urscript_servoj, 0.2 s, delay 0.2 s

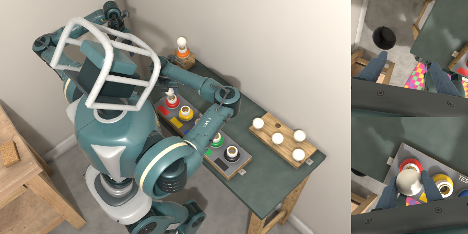R joints 85 -11 -93 92 -109 82 -115, 342 182 129, 21 16 -96, 64 -77 1, 42. L joints 122 99 -111 118 -89 102 -147, 314 456 202, 1 0 -100, 22 -97 0, 80. Torso joints 392. Base. Camera -130 -609 1195, 30 50 -81, 76 -64 -11
servoj([1.4869, -0.1978, -1.6217, 1.6039, -1.9016, 1.4304, -2.0132]) # right
rq_move(158) # right
servoj([2.1296, 1.7194, -1.9288, 2.0561, -1.5522, 1.7728, -2.5624]) # left
rq_move(70) # left
set_torso([0.392])
set_base([0.000, 0.000, 0.0000])

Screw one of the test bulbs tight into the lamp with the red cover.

servoj([1.4749, -0.2068, -1.6399, 1.5775, -1.9192, 1.4105, -2.0237]) # right
rq_move(180) # right
